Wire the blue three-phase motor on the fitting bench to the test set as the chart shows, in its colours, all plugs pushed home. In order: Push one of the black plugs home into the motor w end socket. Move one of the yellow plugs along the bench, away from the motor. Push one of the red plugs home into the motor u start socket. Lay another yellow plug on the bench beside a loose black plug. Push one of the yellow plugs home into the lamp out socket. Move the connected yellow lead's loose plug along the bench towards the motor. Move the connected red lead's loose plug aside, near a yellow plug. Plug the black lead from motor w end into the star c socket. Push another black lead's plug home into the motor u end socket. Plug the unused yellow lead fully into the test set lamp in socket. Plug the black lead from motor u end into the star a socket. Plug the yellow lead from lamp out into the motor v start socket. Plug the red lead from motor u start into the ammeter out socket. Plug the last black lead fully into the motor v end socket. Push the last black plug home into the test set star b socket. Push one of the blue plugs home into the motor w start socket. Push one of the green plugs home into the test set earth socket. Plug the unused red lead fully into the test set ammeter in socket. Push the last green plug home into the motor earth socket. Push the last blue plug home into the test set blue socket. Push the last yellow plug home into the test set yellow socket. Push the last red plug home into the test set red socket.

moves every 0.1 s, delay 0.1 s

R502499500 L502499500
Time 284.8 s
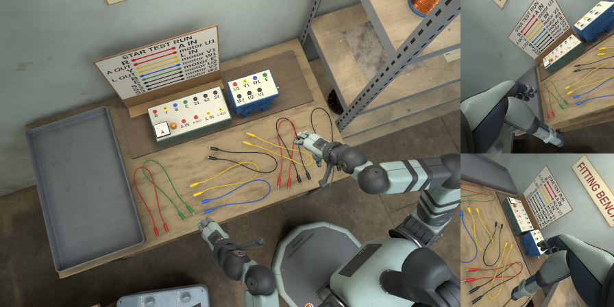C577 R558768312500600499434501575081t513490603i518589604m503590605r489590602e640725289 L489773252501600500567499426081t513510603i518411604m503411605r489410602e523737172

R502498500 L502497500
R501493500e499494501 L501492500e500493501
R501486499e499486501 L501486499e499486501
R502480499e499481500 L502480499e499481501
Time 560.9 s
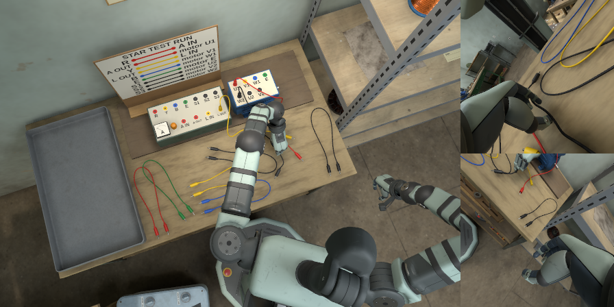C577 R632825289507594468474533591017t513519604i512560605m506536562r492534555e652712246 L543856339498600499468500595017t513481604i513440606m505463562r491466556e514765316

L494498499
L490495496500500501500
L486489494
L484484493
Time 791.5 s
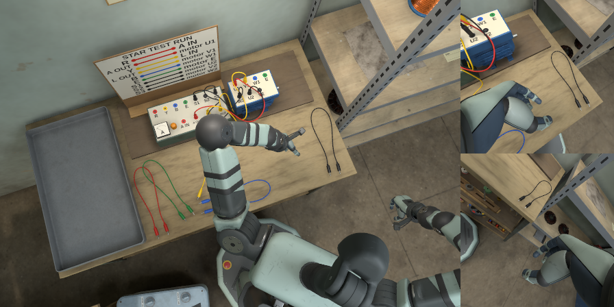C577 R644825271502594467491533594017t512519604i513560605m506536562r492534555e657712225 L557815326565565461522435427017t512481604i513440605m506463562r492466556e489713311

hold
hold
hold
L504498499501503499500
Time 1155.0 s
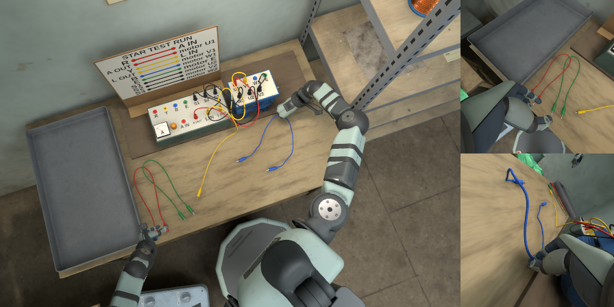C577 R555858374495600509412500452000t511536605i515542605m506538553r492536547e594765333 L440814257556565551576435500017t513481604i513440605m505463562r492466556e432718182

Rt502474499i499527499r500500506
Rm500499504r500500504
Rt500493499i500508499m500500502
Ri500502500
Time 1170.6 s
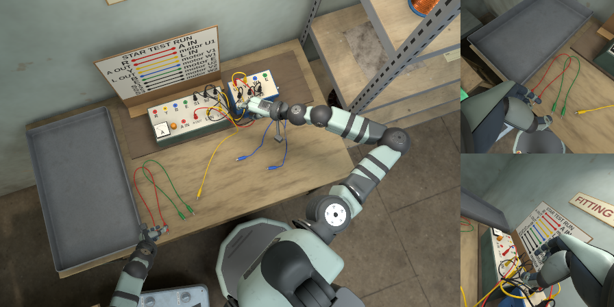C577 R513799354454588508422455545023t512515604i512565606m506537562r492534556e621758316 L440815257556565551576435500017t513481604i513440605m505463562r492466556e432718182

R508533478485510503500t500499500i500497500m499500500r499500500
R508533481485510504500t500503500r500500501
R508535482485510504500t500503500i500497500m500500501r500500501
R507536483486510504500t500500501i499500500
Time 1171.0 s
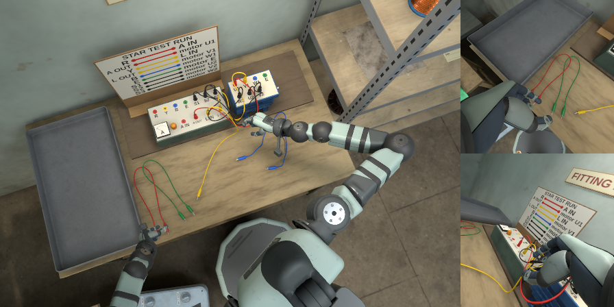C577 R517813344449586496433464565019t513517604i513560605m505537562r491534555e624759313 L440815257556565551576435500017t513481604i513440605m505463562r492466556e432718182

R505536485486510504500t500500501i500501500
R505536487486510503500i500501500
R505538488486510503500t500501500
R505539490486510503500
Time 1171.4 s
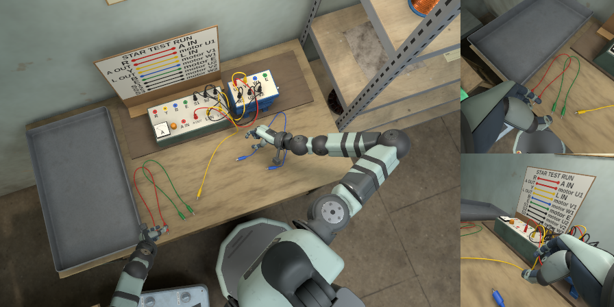C577 R519829337443581486446476581018t513518605i513560605m505537562r492534556e620760317 L440814257556565551576435500017t513481604i513440605m505463562r492466556e432718182

R504538492486511503500
R503535494487510503500
R502532496489508503500e472515516
R501525497492506503500e479516510
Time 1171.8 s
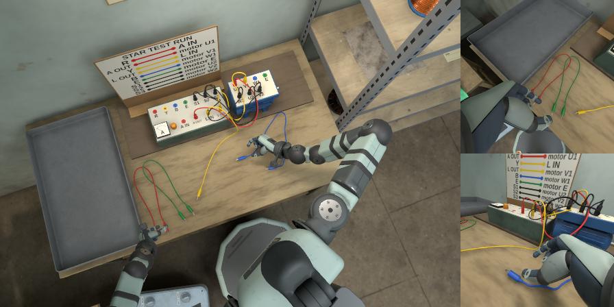C577 R521846334437575479461492592017t513519605i513560605m505537562r492534556e608764326 L440815257556565551576435500017t513481604i513440605m505463562r492466556e432718182

R501518498495504502500
R500509498497502501500
R500502499
hold
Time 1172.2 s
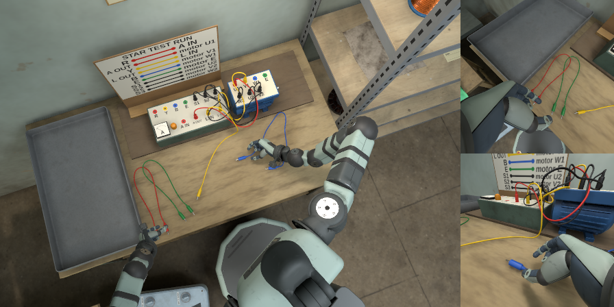C577 R521854333433570476467500594017t513519605i513560605m505537562r492534556e601769329 L440814257556565551576435500017t513481604i513440605m505463562r492466556e432718182

hold
hold
R496503497500502499500t500505500i500496500
R493507496500503499500i500495500
R492509496500503500500t500502500i500497500
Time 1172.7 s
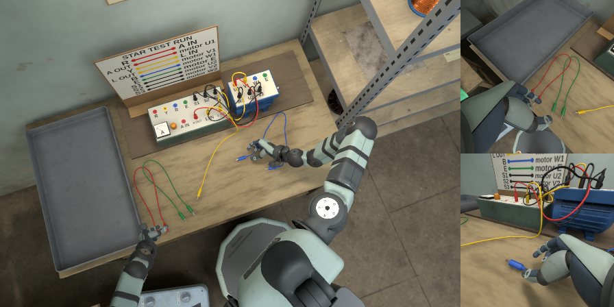C577 R520855333433571477468500595016t513520605i513559605m505537562r492534556e600769330 L440814257556565551576435500017t513481604i513440605m505463562r492466556e432718182

R494510497501503500500t500506499i500495499r500500499
R496510498501502500500t500501500i500498500r501500500
R498508498t500504499i500496499r500500499
R500504499t500499500i500501500r500500501
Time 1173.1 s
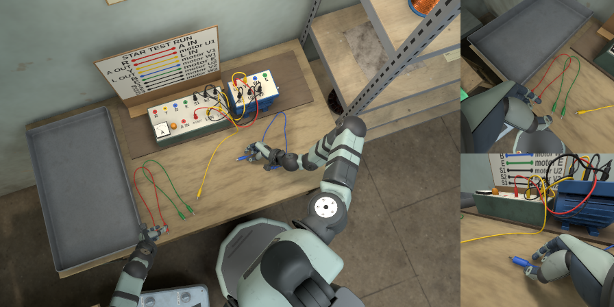C577 R517859332432571480472500596008t513525605i513554605m505537562r492534555e594774331 L440815257556565551576435500017t513481604i513440605m505463562r492466556e432718182

Rt499499500i500501500
R500501499t498498500
hold
Ri499502501
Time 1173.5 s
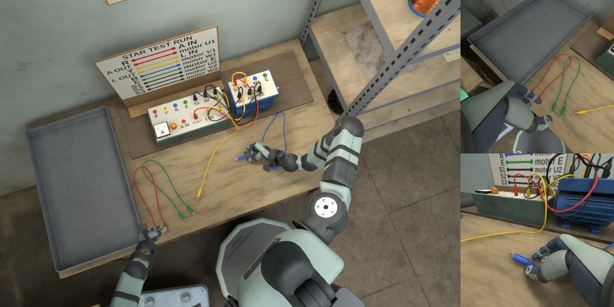C577 R517860332432571480472500596007t514526604i513553605m505537562r492534556e593775331 L440814257556565551576435500017t513481604i513440605m505463562r492466556e432718182

Rt499503501i500498501
R501502499i500497500
Rt499504500i500495500
Rt498507500i500494500
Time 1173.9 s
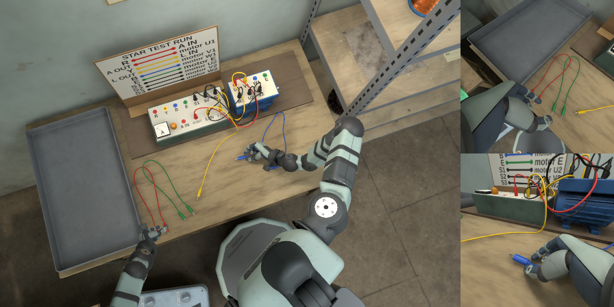C577 R517860332432571480472499596006t514526605i513552606m505537562r492534556e593775331 L440814257556565551576435500017t513481604i513440605m505463562r492466556e432718182

Rt498507499
Rt499506500i501494500
Rt498507499i501493499
Rt499504499i501495499r500500499
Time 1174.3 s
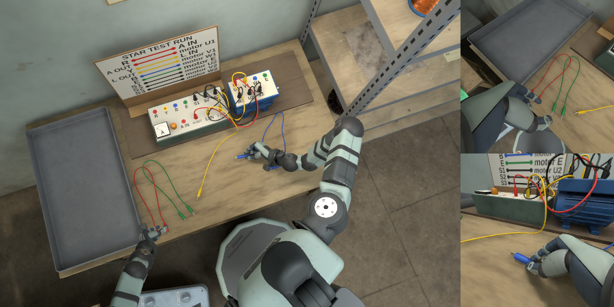C577 R517860332432570481472499596000t514532605i513548606m505537562r492534556e593775332 L440815257556565551576435500017t513481604i513440605m505463562r492466556e432718182

Rt499511496i502488496m500500499r500500498
Rt500516494i503482493m500500497r500500497
R501501498t500518493i503481492
R501500498i503482493m500500497r500500498
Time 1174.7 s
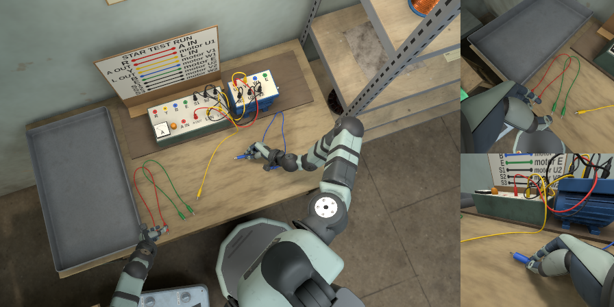C577 R517860332432570480472499596000t514533605i514547606m505537561r492534554e593775331 L440814257556565551576435500017t513481604i513440605m505463562r492466556e432718182

R501499498m500500497r500500498
R501497498r500500498
R500495499t500514495i503485495m500500497r500500498
R500490499t500510497i502490497r500500498
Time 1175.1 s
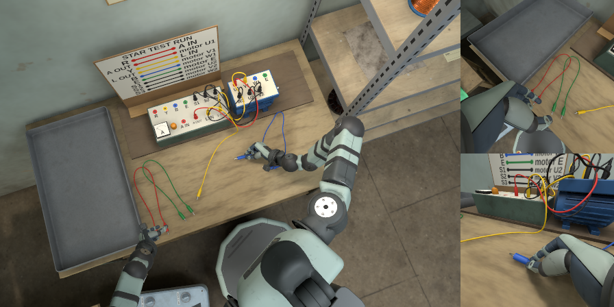C577 R517860332432571480472500596000t514533605i513546606m505537557r492534552e594774331 L440815257556565551576435500017t513481604i513440605m505463562r492466556e432718182

R501485499m500500498r500500498
R501487499r500501498
Rt501511497
hold
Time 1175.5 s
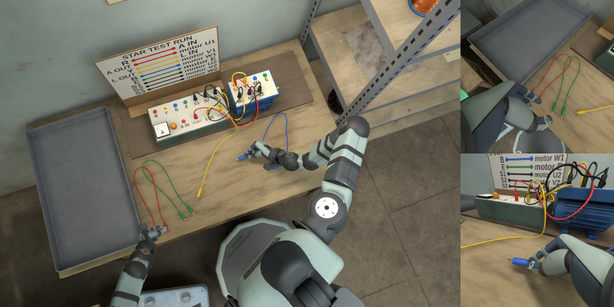C577 R517855332432571480472500596000t512533605i515544606m505537555r492534549e597771331 L440814257556565551576435500017t513481604i513440605m505463562r492466556e432718182

hold
hold
Rt501510497i501492497r500501500
hold
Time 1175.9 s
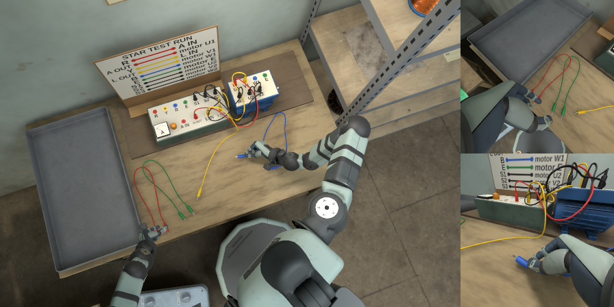C577 R517855332432571480472500596000t512535605i515542605m506537555r492535549e597771331 L440814257556565551576435500017t513481604i513440605m505463562r492466556e432718182

Rt502512496i501490496m500501499r500501499
Rt502505498i500497499m500500501r500500501
Rt502506498i500496499m500500503r500499503
Rt503509497i501493497m500499504
Rm500500501r500500501
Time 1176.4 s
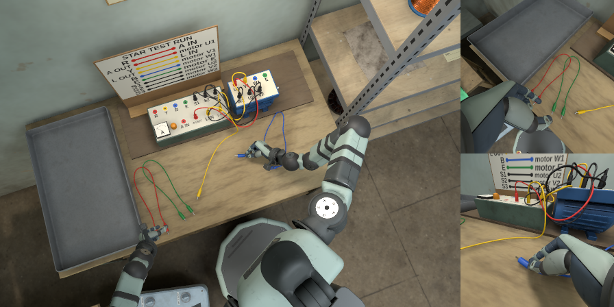C577 R517855332432571480472500596000t510535605i514543605m505537556r492535549e597771331 L440814257556565551576435500017t513481604i513440605m505463562r492466556e432718182

Rt502503500i500499500m500500501
Rt502502499i500502500m500500502r500499502
Rt502502499m500500503r500499503
Rt502503499i501500500m500500503r500499504
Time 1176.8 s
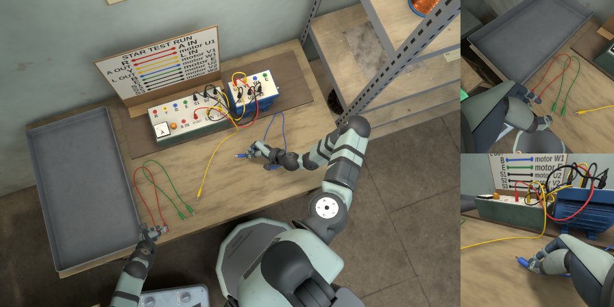C577 R517855332432571480472500596000t510534605i514542605m505537558r492535551e597771331 L440814257556565551576435500017t513481604i513440605m505463562r492466556e432718182

Rm500500502
Rm500500502
Ri500501500
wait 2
Rt501502499i499502500
hold
Rr500500501
Rt501504499i500501500
Ri501500500
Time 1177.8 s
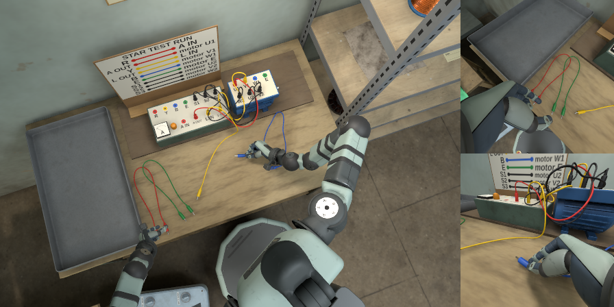C577 R517855332432571480472500596000t511533605i515541605m505537562r492534556e597771331 L440814257556565551576435500017t513481604i513440605m505463562r492466556e432718182

Rr500500499
Rt502504499i500501500r500500499
hold
hold
hold
Rt501503499
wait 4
R501500499500504500500i500501500
R502500500500509500500t501500500i499505501
R502500500500512500500t501491500i499513502
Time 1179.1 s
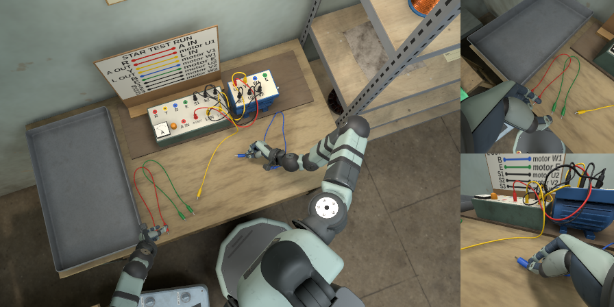C577 R517855332432571483476500597000t511533605i515541605m505537562r492534555e597771331 L440814257556565551576435500017t513481604i513440605m505463562r492466556e432718182

R502500500500513500500t501485500i498521502r500500501
R502501499500512500500t501486499i499518500
R503501499500509500500
Ri499504497
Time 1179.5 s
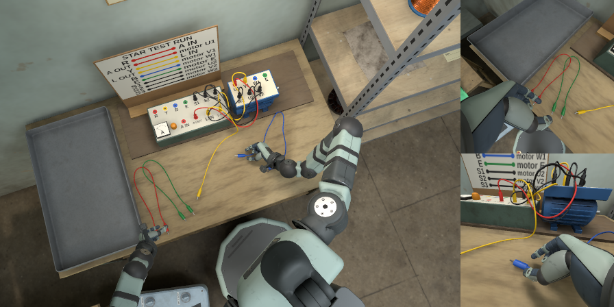C577 R518856333430571495493500600015t512520604i513558608m505537562r492534556e593776331 L440815257556565551576435500017t513481604i513440605m505463562r492466556e432718182

Rt500499500
hold
R500499499500501500500t501501500
hold
hold
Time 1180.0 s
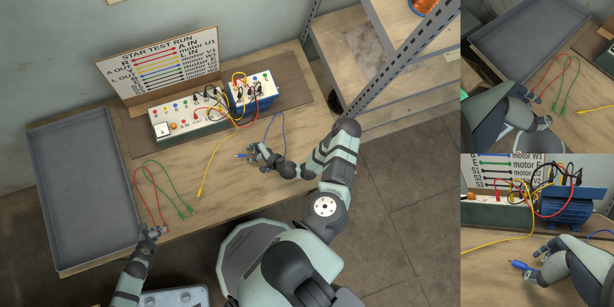C577 R518856333430571497496500600018t512518604i513561605m505537562r492534556e592777331 L440814257556565551576435500017t513481604i513440605m505463562r492466556e432718182

hold
R495501499500500499500t500502500i500497500
R490503499500500497500i500498500
R489506499501500497500t500506499i501494499m500500499r500500499
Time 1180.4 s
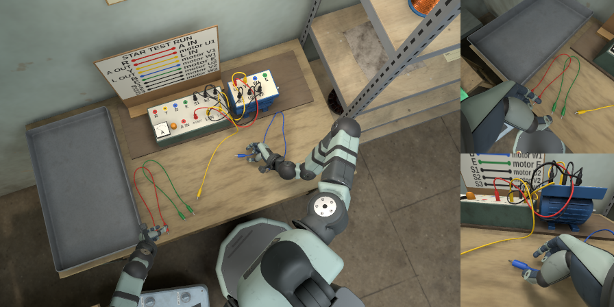C577 R518856333430571497497500600017t513519604i513560605m505537562r492534556e591777331 L440814257556565551576435500017t513481604i513440605m505463562r492466556e432718182

R491508499501501497500t500501500i500498500m500500501r499500500
R494508499t500501500i500498500r500500499
R497507499t500505499i500494499m500500499r500500499
R500505499t500498500i500501500m499500500r501500500
